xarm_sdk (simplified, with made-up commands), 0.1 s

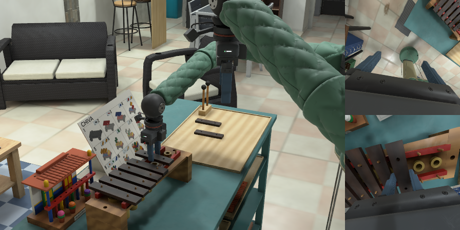R 818 -162 176, 0 -1 -100, -45 -89 1, 35. L 589 319 635, 0 0 -100, 0 -100 0, 110. Base. Camera 644 1303 1003, 6 -91 -41, -100 -7 0
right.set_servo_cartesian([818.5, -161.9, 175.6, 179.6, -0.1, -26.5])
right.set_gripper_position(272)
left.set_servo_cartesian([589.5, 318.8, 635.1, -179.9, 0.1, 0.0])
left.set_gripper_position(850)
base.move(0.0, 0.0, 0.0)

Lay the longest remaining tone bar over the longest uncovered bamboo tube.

right.set_servo_cartesian([818.4, -161.8, 168.2, 179.6, -0.1, -26.5])
right.set_gripper_position(3)
left.set_servo_cartesian([589.4, 318.9, 635.1, -179.9, 0.2, 0.0])
